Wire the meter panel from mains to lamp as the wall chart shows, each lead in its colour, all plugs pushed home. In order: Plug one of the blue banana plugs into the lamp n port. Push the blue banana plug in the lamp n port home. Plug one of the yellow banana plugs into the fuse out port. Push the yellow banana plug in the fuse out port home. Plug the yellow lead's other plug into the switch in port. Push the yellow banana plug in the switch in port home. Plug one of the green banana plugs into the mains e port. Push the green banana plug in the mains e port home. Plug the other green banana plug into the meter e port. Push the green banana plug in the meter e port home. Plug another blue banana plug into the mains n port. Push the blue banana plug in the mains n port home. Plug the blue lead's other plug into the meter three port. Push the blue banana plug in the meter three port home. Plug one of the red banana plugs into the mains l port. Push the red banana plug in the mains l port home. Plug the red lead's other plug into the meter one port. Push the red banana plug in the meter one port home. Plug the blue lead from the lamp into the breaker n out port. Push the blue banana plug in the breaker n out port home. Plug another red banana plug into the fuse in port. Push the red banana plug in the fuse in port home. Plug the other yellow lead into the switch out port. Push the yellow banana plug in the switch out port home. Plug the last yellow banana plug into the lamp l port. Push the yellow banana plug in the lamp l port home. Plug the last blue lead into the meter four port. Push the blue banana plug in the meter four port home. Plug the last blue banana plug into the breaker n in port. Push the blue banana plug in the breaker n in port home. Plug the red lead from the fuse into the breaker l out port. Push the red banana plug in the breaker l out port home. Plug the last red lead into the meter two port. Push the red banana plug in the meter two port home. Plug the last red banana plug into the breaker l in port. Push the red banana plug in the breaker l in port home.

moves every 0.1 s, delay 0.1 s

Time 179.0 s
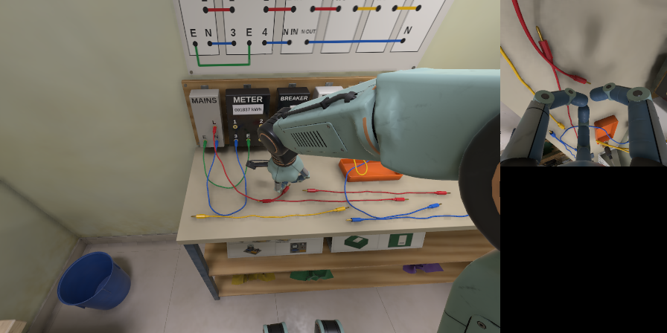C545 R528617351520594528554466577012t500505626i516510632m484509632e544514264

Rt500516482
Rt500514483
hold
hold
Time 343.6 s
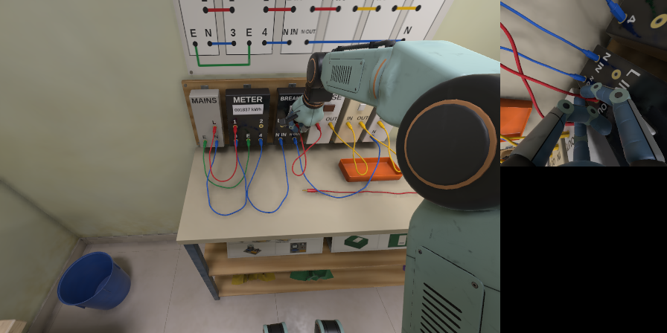C545 R541598392498591541495459591018t500528600i511499641m489499641e548524281

Rt500500501i510506501m491505500
Ri506506504m494507504
Rt500500502i500505504m500506504
Ri495503503m504504503
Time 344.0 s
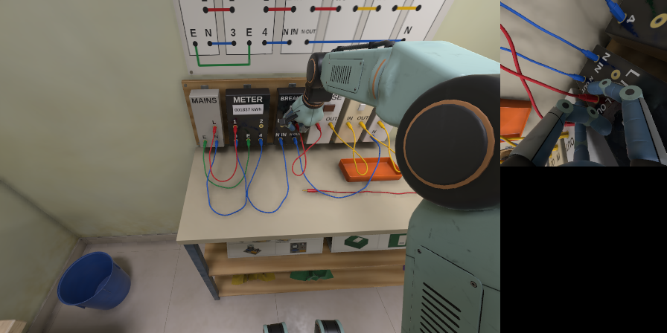C545 R541598392498591541495459591032t500528601i521506643m479506643e548524281

Ri496502503m503502503
Rm502501502
hold
hold
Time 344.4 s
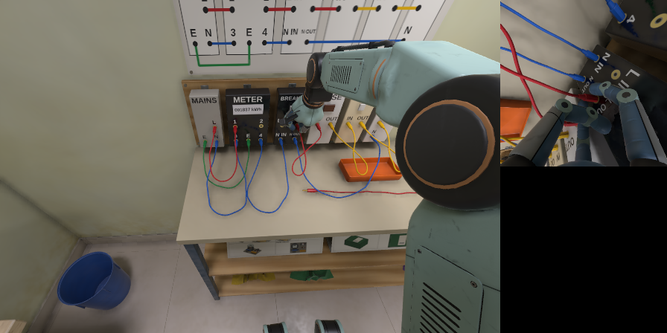C545 R541598392498591541495459591029t500528602i517509646m483509646e548524281

R500494493t500477521i500500486m501500486
R502488484t500457529
R510486475499504500500t500463523
R518490471499509500500t500477510
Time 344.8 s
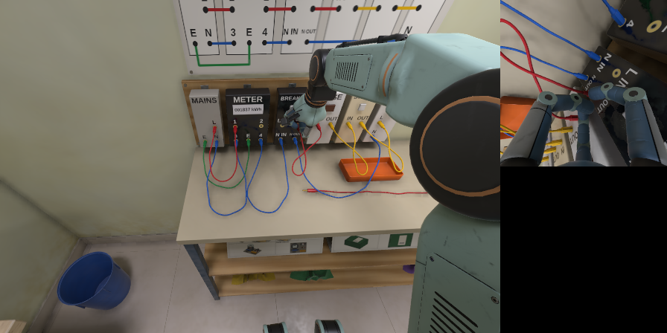C545 R543594386499591541497459591013t500493629i516509633m485509633e549520275

R527498472499513500500t500488504
R534505474499516500500
R538508477499518499500
R539509478498518499500t500499500
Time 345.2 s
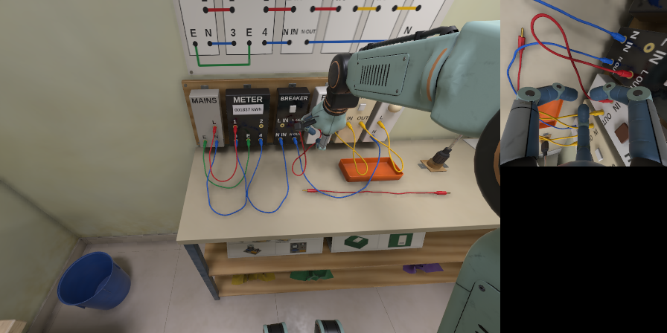C545 R555594375506592540515460590021t500481633i517509632m484509633e551515267

R539509482498518500500
R541509485499519500500
R541509488499518500500
R542510490499518500500
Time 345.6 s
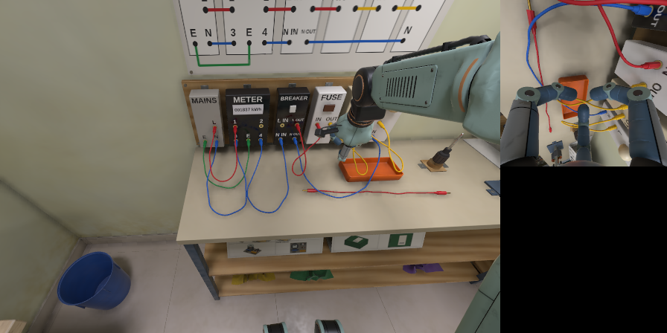C545 R573598367516592535540461583022t500481632i517509632m484509633e553513263

R543511492499518500500
R543510493499518499500
R544510492499518499500
R544510492499518500500
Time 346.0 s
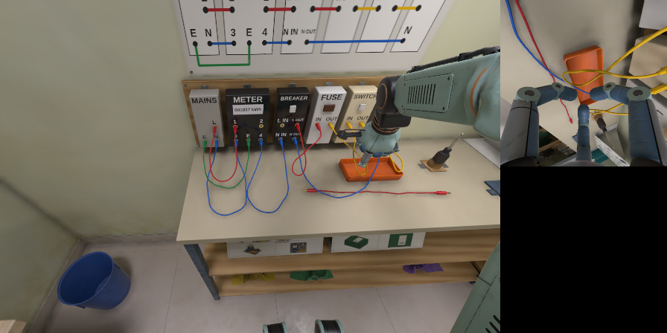C545 R593603363525593528561463569022t500481632i517509632m484509633e556515266

R544510493499518500500
R543510493499518500500
R543511493500518500500
R544511492500518500500
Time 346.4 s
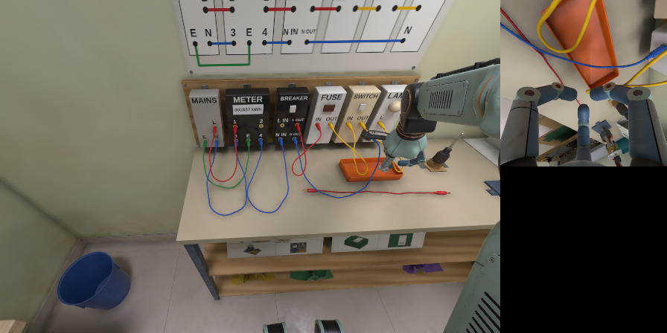C545 R612608360530593519579464550022t500481632i517509632m484509633e561518272

R544510492499518500500
R544510491499518500500
R543510490500518500500
R542509490500518500500
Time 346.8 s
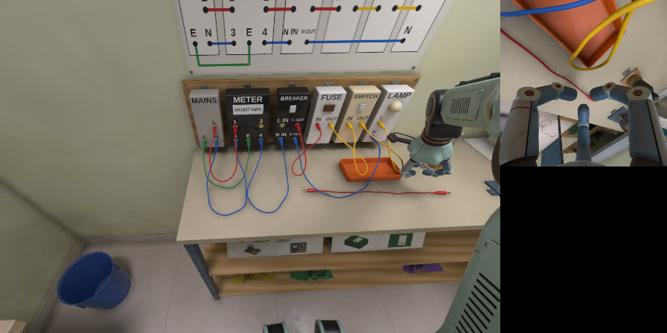C545 R634613355533594509591466524022t500481632i517509632m484509633e571525279

R541509489500517500500
R539509490500516500500
R530507492500513499500
R521505494500509499500
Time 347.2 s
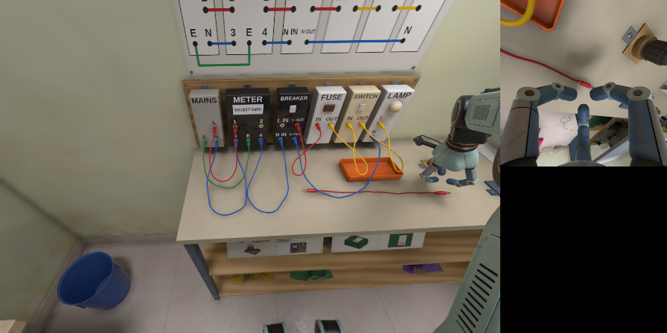C545 R649616351534594501594466503022t500481632i517509632m484509633e578529283

R510502497500504500500
hold
hold
hold
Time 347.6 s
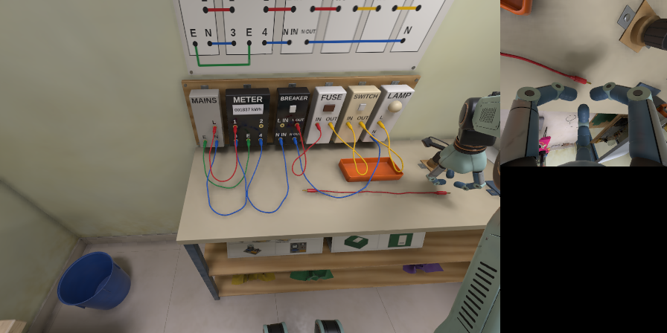C545 R653617349534594499594466498022t500481632i517509632m484509633e581532284

Rt500509507
Rt500513502
Rt500520492
Rt500522487
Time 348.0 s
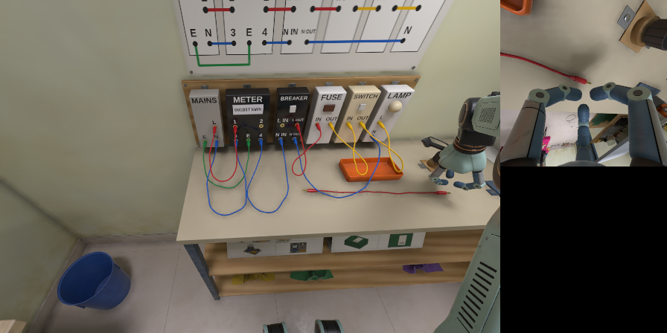C545 R653617349534594499594466498013t500495634i517509632m484509633e581532284

Rt500520485
Rt500518483
Rt500516482
Rt500514483
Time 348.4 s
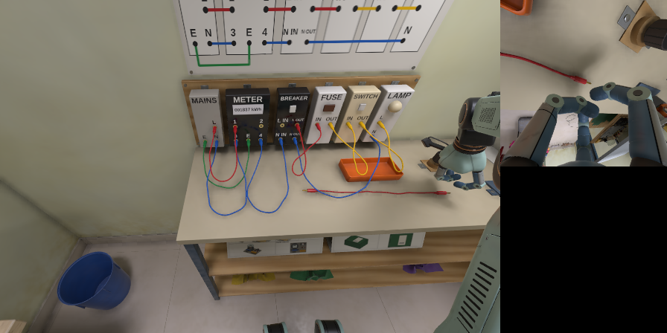C545 R653617349534594499594466498022t500520612i517509632m484509633e581532284

hold
hold
R500508500
R500516499
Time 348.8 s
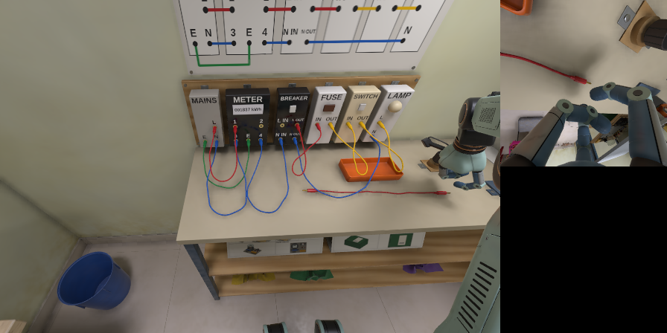C545 R653618349534594499594466498028t500528602i517509632m484509633e582532285

R500523499
R500527499500501500500t500500501
R500523500
R499516500
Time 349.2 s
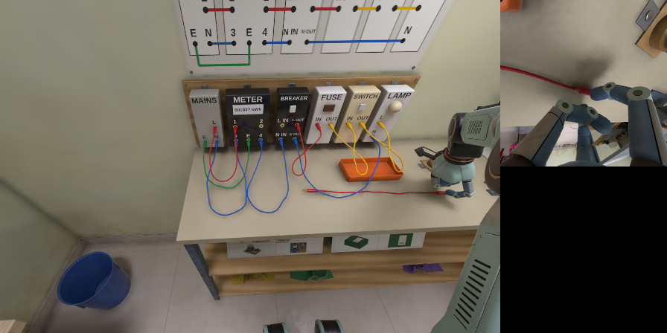C545 R653628349534594499594466497028t500529602i517509632m484509633e583534286

R499510500
R500506500t500500498
hold
Rt500499498
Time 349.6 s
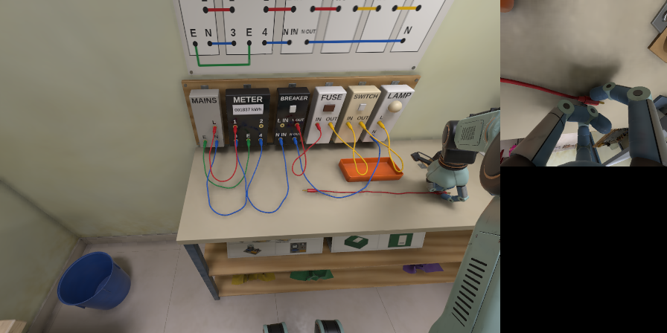C545 R653632349534594499594466497028t500528601i517509632m484509633e583536288

hold
Rt500500501
Ri492496502m508496502
Rm508495501
Rt500500501i487493490m513493490
Ri487493489m513492489
